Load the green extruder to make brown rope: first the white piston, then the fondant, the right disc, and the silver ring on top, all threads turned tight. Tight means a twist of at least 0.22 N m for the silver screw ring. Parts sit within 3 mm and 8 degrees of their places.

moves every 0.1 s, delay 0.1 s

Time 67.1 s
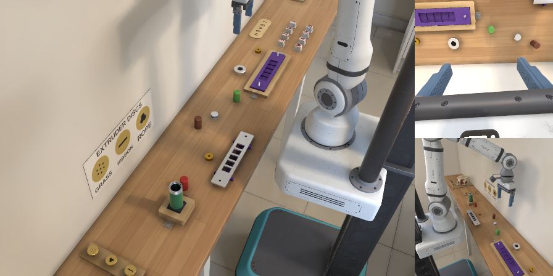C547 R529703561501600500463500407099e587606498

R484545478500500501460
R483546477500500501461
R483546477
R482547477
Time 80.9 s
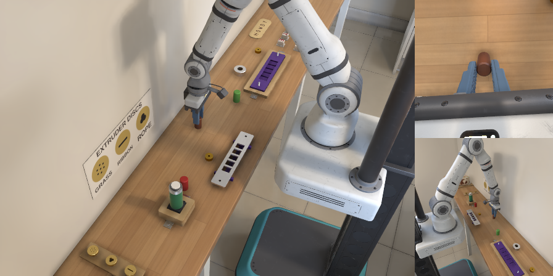C547 R496768519501600500463500407022e537626507

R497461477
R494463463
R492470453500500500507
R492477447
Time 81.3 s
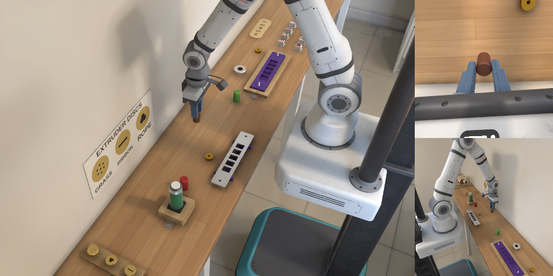C547 R495753510500600501463501407024e548618499

R491481445499500500500
R491483445
R491484444
R490484444
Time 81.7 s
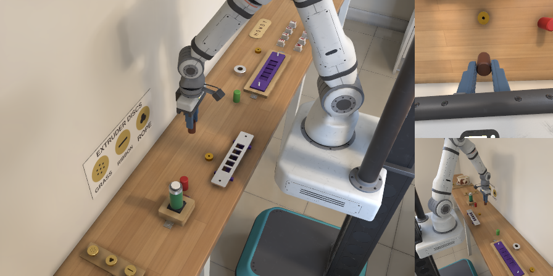C547 R492745488500600501463501407022e552615489

R490484444
R491484444
R491484444
R491484444
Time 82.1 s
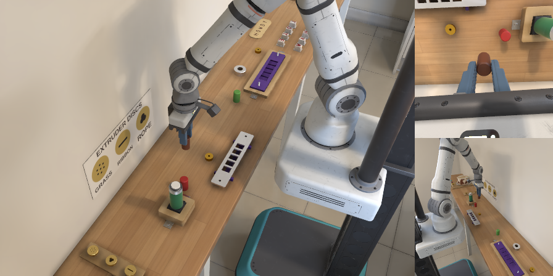C547 R488738465500600501463501407022e554615480

R491485445
R491489447
R492494452
R494504466
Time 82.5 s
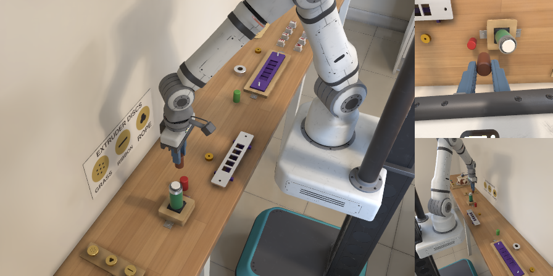C547 R485732443500600501463501407022e553617471

R497511481
R498509493499500500500
R499503498
hold
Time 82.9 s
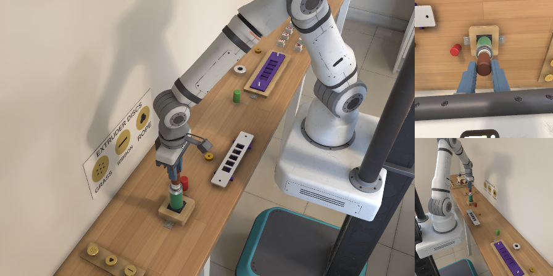C547 R483735433500600500463500407022e549620466

hold
R500504501
R500508500
R500509500
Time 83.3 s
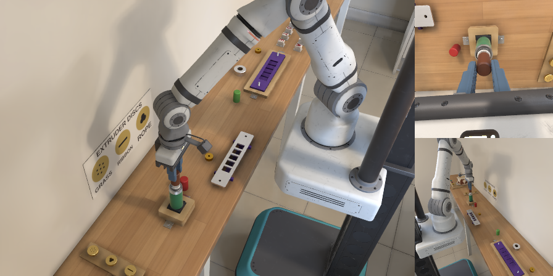C547 R483735433500600500463500407022e549620466

R500508500
R500508500
R500510500
R500511500
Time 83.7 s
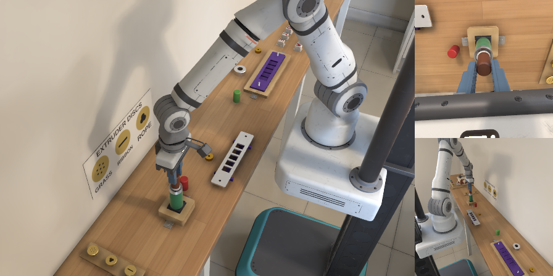C547 R483739433500600500463500407022e548621465

R500512500
R501514500
R500516500
R500516500
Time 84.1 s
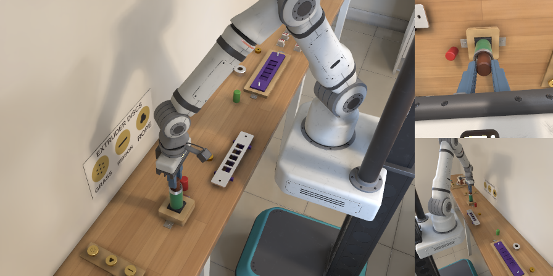C547 R483743433500600500463500407022e546622464

R500514500
hold
hold
R500502500
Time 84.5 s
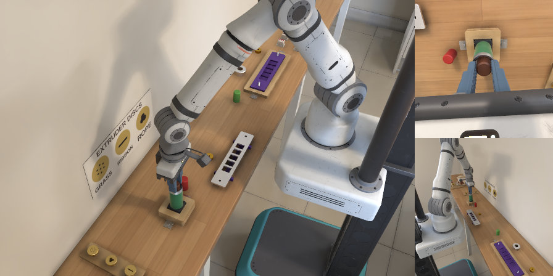C547 R483747433500600500463500407022e543624463

hold
R500500500
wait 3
R500499500500500500512
hold
hold
R500500500
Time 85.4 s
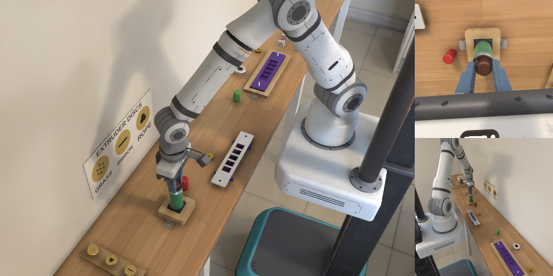C547 R483747433500600500463500407030e543624463

hold
R500498500
R500495501
R500491501
R500489501
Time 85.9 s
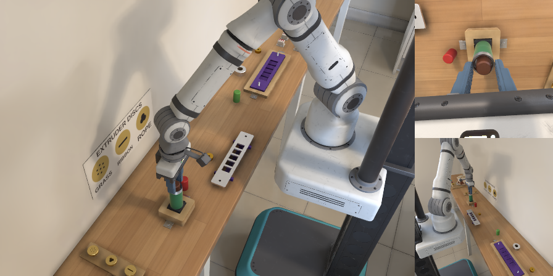C547 R483747433500600500463500407034e544624463

R500491500
R500495500
R501498500
hold
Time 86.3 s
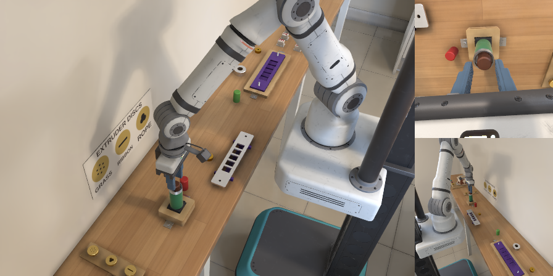C547 R483743433500600500463500407034e545622464

R500499500500500500466
R500500500
hold
hold
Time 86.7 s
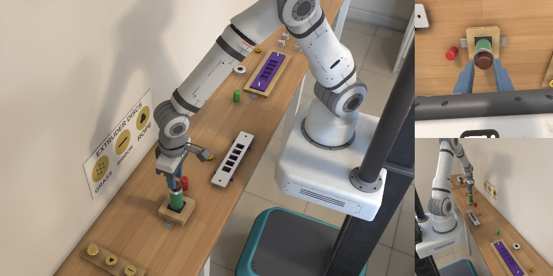C547 R483743433500600500463500407026e545622464

hold
hold
hold
hold
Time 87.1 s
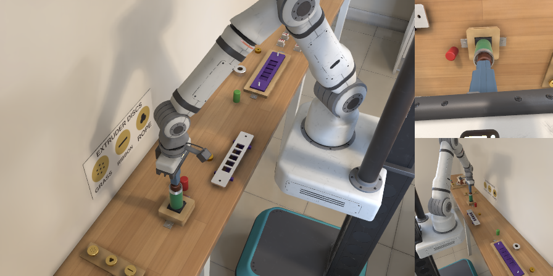C547 R483743433500600500463500407000e545622464

R500501500
R500504500
R500508500
R500511500
R500512500
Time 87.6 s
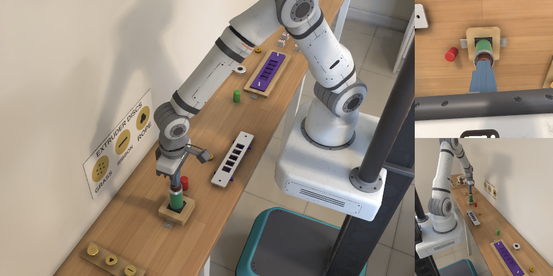C547 R483745433500600500463500407000e545623464

R500514500
R500514500
R500511500
R500508499
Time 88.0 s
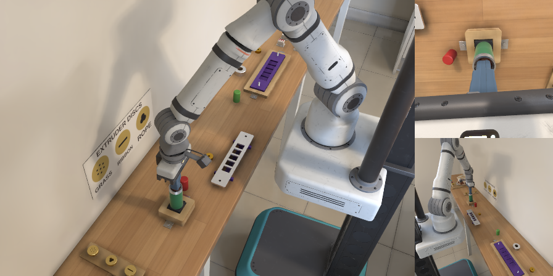C547 R483749433500600500463500407000e542625463

hold
hold
hold
hold
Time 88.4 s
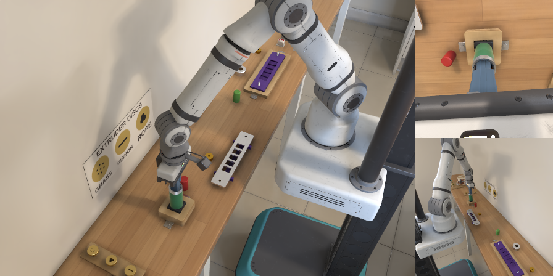C547 R483751433500600500463500407000e542625462

R500492500
R499482499
R495473495
R489473488500500500540
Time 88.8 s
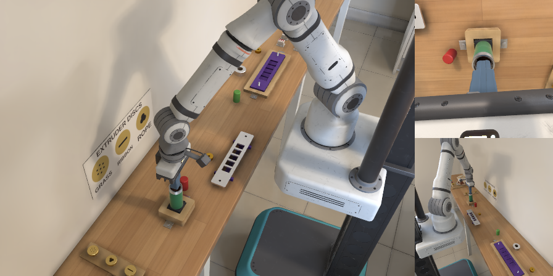C547 R483746433500600500463500407000e543624463

R478484476500500500540
R469497467500500500540
R464507461500500500539
R462511459
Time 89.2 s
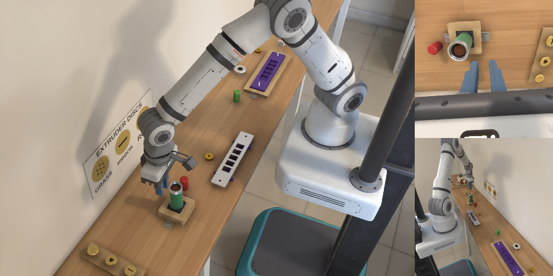C547 R473741422500600500463500407021e541627460

R461512458
R461512459
R462514459
R463518460
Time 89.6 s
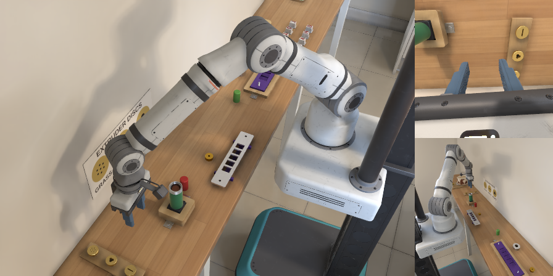C547 R457746405500600500463500407046e529642449

R467525464
R472530470
R482529481
R491524491
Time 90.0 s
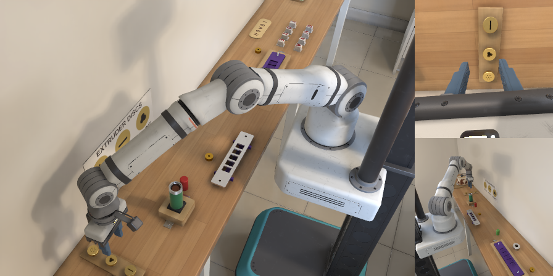C547 R445756391500600501463501407046e519663440

R497513498
hold
hold
hold
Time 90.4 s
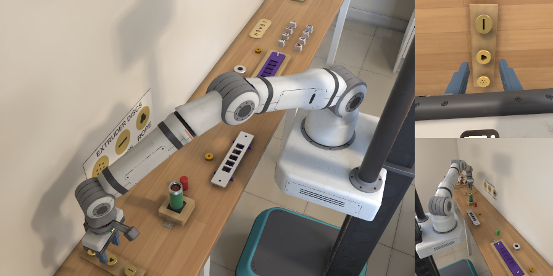C547 R443761390500600500463500407046e516670438

R499506501500500500493
R499513501
R498520501
R498521501
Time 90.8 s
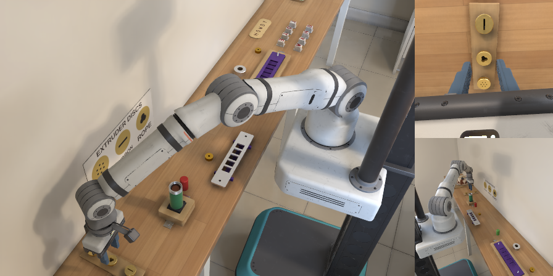C547 R443765390500600500463500407039e516671438

R499517501
R500512500
R500507500
R500505500
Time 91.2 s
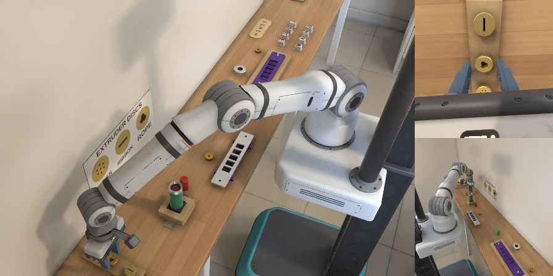C547 R443771390500600500463500407039e515676437

R500503500
hold
hold
R501500500500500500476
hold
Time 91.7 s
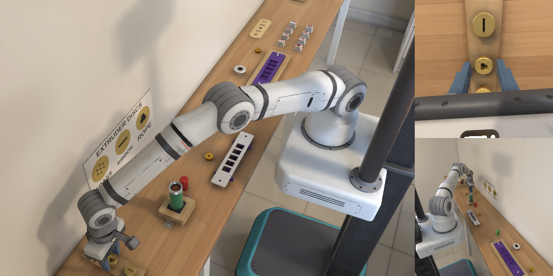C547 R443772390500600500463500407039e514677437

R500500500
hold
hold
hold
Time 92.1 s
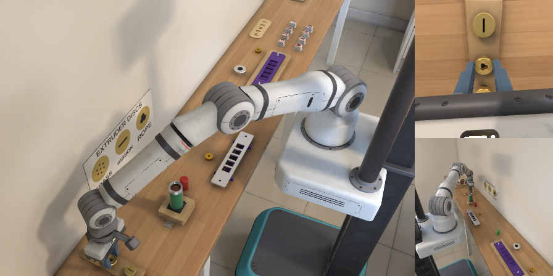C547 R443772390500600500463500407027e514677437

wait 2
R501490500
R502478502
R508465509
R516459517
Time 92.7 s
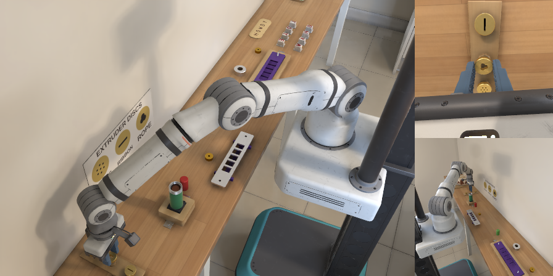C547 R443767391500600500463500407027e515674437

R526461526
R533468533
R537475538
R538479540
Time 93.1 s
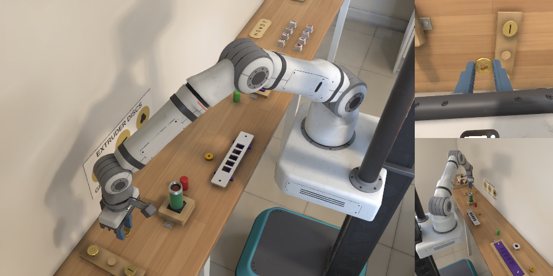C547 R454752402499600500463499407027e523652444

R539482541
R539483540
R539483540
R538485540
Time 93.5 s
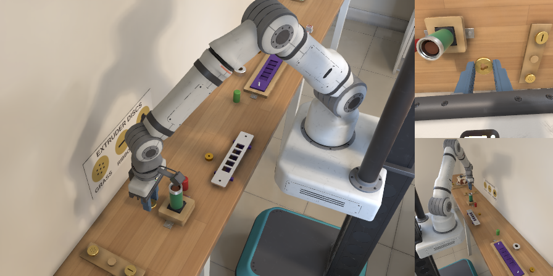C547 R468746417499600500463499407027e535633455

R533494535
R526505527
R515511516
R506512507
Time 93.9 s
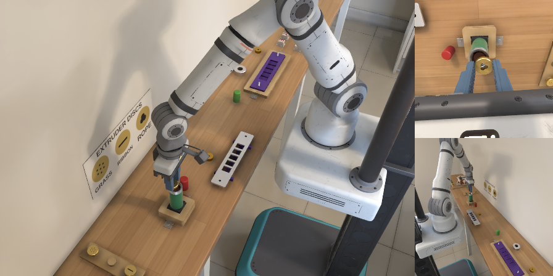C547 R482744432500600500463500407027e544623463

R501507501
hold
R500500500
hold
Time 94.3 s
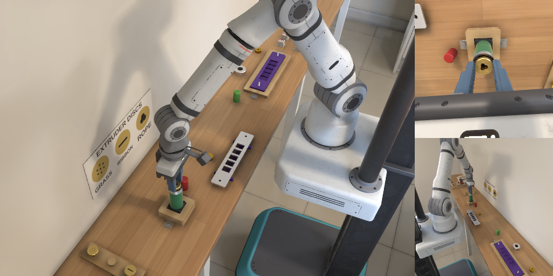C547 R483746433500600500463500407027e544623464

R500500500500501500500
R500501499500508500500
R500502499500515500500
R500503500500518500500
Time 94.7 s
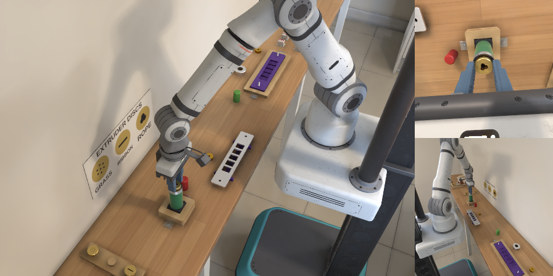C547 R483746433500600500456500410027e544623463

R500502500500516500500
R500502500500504500500
R500501500500491500500
R500501500500483500500
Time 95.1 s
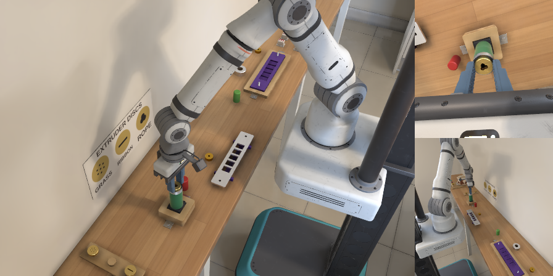C547 R483747433500600500445500416027e543624463

R500501500500481500500
R500502500500481500500
R500502500500481500500
R500503500500481500500
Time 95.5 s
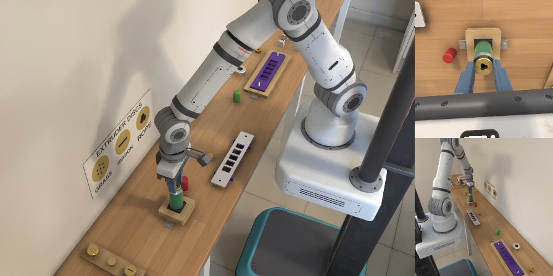C547 R483747433500600500469500405027e543624463

R500503500500483500500
R500503500500495500500
R500503500500508499500
R500503500500517499500
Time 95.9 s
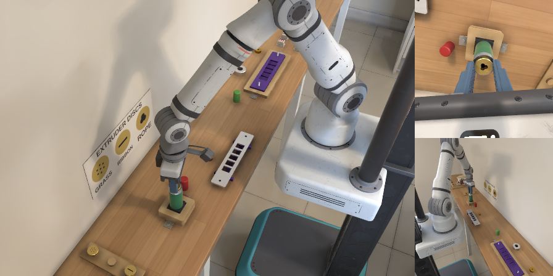C547 R483748433500600500485500401027e543624463

R500502500500519500500
R500502501500513500500
hold
hold
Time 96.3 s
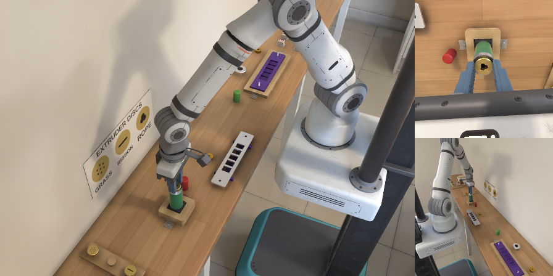C547 R483748433500600500464500407027e543624463

hold
R500501500501500500512
hold
hold
hold
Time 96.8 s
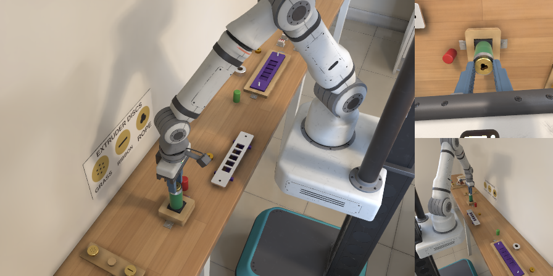C547 R483748433500600500464500407031e543624463

hold
hold
R501490502
R502481505
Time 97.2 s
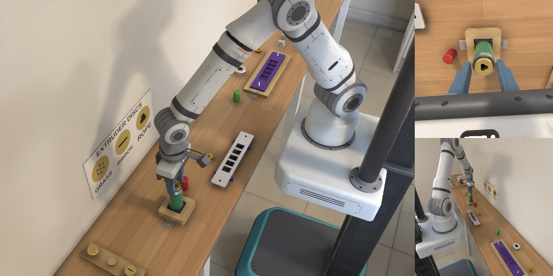C547 R483748433500600500464500407039e543624463

R506479517
R510485532500500500528
R516495549
R520503561
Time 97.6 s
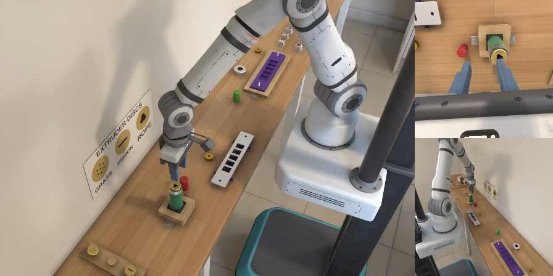C547 R486741442500600500464500407044e548620468

R522507566
R522508568
R522508568
R522508568
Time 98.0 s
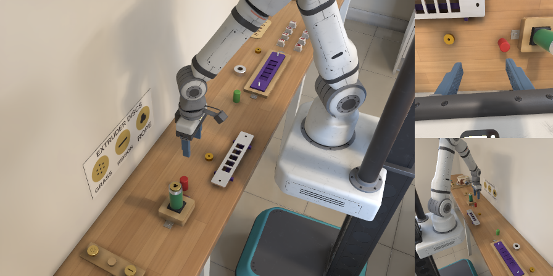C547 R494743469500600500463500407067e554615480

R522508568
R523508569
R523508569
R522508569
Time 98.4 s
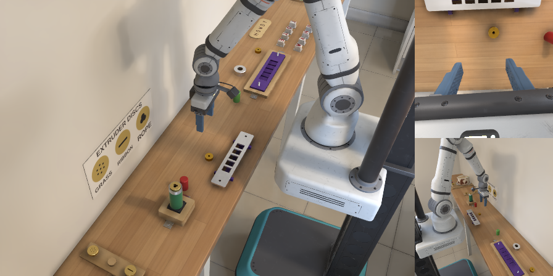C547 R503746497500600499463499407067e558613491

R522508569
R523508569
R522507569
R522507569
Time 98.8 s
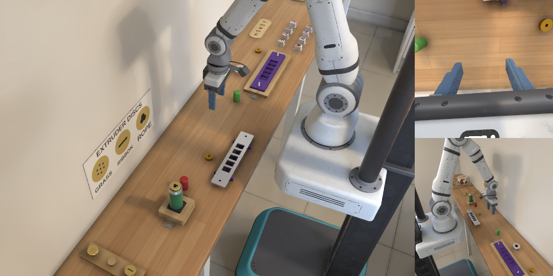C547 R512750525500600499464499407067e560613503

R522508570
R523508570
R523508570
R523508569
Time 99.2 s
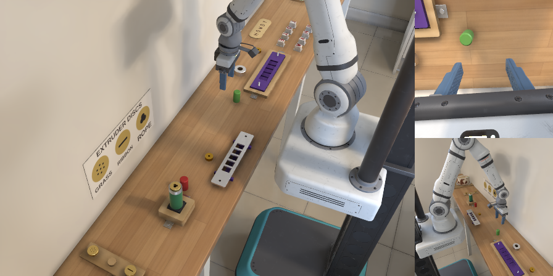C547 R520752549500600499463499407067e561616517

R522508569
R522509568
R521511565
R519513558
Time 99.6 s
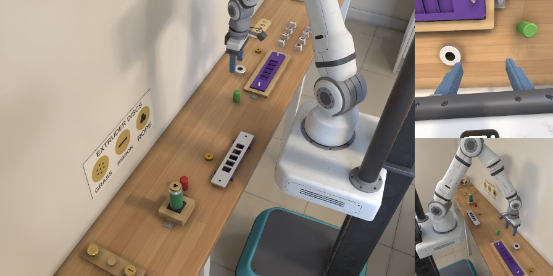C547 R530756580500600499463499407067e563622533

R513515541
R507516524
R502510510
hold
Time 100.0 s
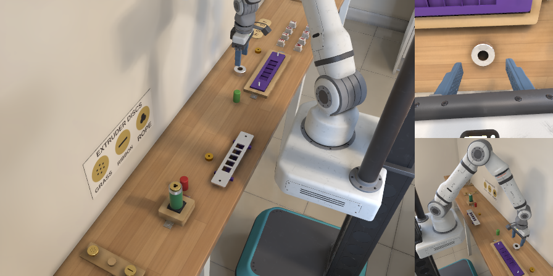C547 R534762595500600499464499407067e563629545

R500500500
hold
R500501500500500500489
R500507499
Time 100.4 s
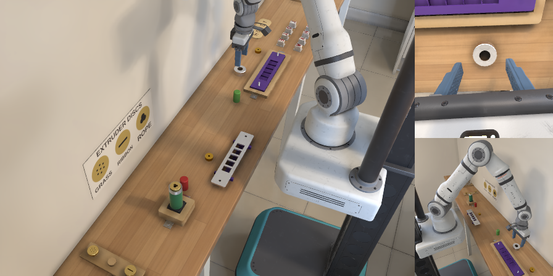C547 R534763595500600500464500407067e563630546

R500514498
R500522498
R500526499
R500523500
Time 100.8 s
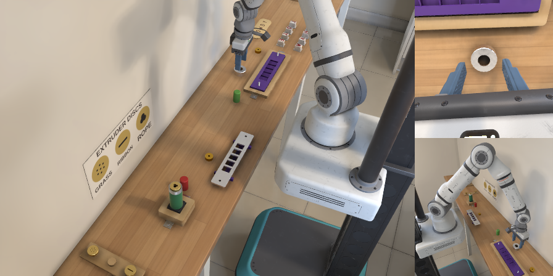C547 R534769594500600499464500407056e561633548

R500516500
R500509500
R501506500
R500503500
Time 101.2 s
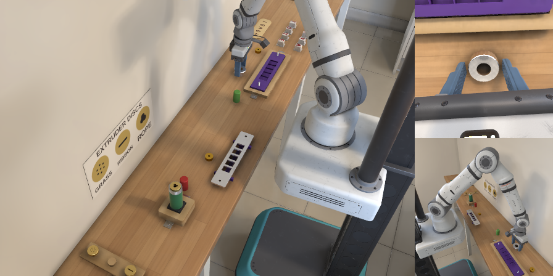C547 R534775594500600499464500407056e559637552

hold
hold
R500500500501501500478
hold
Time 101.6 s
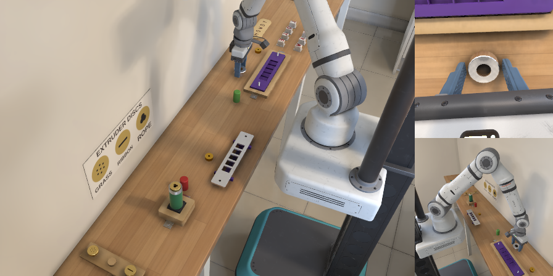C547 R534776594500600500464500407056e559638553

R500500500500500500500
hold
hold
hold
hold
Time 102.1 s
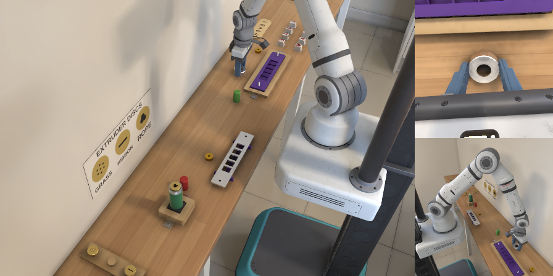C547 R534776594500600500463500407045e559638553

hold
R500490500
R500479498500499500500
R497469489500496500500
R493465478500491500500
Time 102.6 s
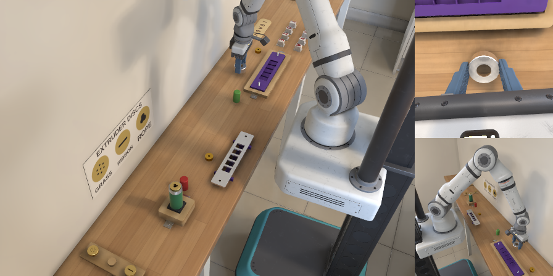C547 R534771594500600500464500407045e560635550

R487468463500483500500
R484475450500475500500
R481483440500470500500
R479488436499467500500
